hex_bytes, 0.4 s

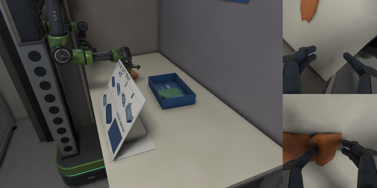R -107 602 1121, 0 100 2, -7 2 -100, 56, tips 0 -37 145, 12 36 147, -12 36 147. L -403 512 1369, 34 93 15, -59 34 -74, 66, tips 0 42 146, 12 -41 146, -12 -41 147. Base. Camera 625, -2 53 85, 100 4 0

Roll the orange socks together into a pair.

7EA7CE6AC7FB7F97FF8E980080080080080080080080080080080080080080080078B800800800800800800800800800800800800
